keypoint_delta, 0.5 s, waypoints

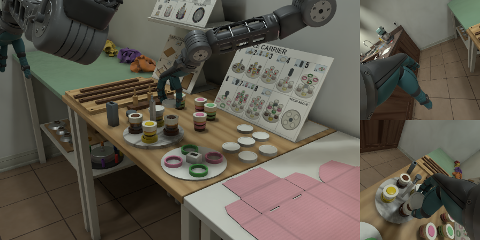R -35 420 1119, 0 100 0, -71 0 70, 50, tips 15 13 125, 24 77 125, 6 78 125, -10 43 55. L -462 269 959, 0 100 0, 87 0 -50, 96, tips 15 12 123, 21 -106 124, 4 -106 125, -13 -107 122. Base. Camera 551, 0 40 92, 100 1 0

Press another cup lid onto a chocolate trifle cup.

R502527501488501510509501489t501527495i499487498m500486497r500500500 L500500500 B500500500
